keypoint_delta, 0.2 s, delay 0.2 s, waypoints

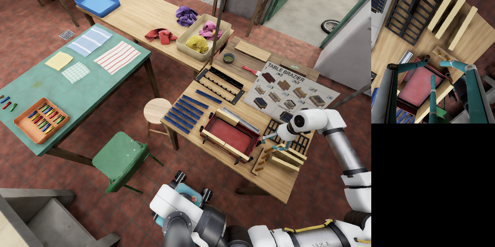R 457 814 251, 0 100 1, -50 1 -87, 44, tips 0 -29 199, 24 14 199, -24 14 200. Base. Camera 971, -1 91 41, 100 1 0

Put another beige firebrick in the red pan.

R552512447504501504499501496t500500500i500500500m500500500 B500500500
